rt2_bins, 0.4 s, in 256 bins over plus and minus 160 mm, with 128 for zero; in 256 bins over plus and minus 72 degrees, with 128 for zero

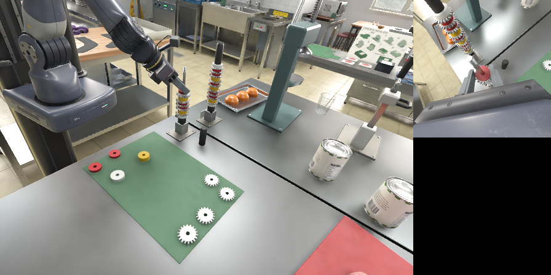R 493 159 186, 43 56 -71, 80 -61 1, 34. Base. Camera 859 -420 512, -32 73 -61, 87 48 11

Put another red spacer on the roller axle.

0 128 129 124 128 128 128 142 128 128 128
